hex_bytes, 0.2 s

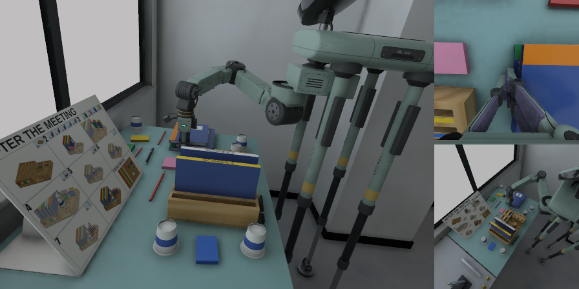R -92 469 959, 0 100 0, -2 0 100, 0. Base. Camera 1269, 4 41 91, 99 -10 0

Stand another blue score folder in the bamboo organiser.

7FF871803800800800FFF800800800
